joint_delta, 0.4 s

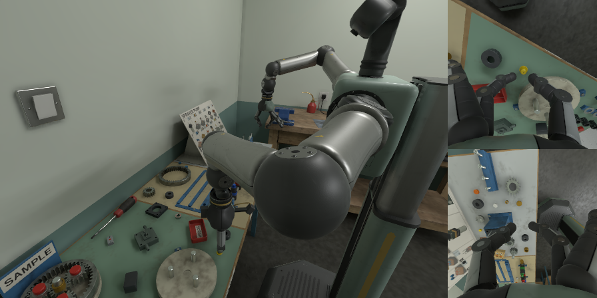R joints 138 56 -141 114 -73 19 -51, 471 -363 175, 0 -1 -100, -98 -18 0, 20, tips 0 -20 145, 23 103 129, 0 18 147, -23 102 129. L joints 109 84 -124 131 -78 -8 78, 334 393 42, -1 1 -100, -54 84 1, 20, tips 0 19 145, 23 -100 131, 0 -18 147, -23 -98 133. Torso joints 716. Base. Camera 120 790 553, 43 -80 -42, -88 -48 3

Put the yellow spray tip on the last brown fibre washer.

R500500500500500500500501t500500500i500500500m500501500r500500500 L492502496497509492495499t500500500i500497497m500500500r500496497 B500500500
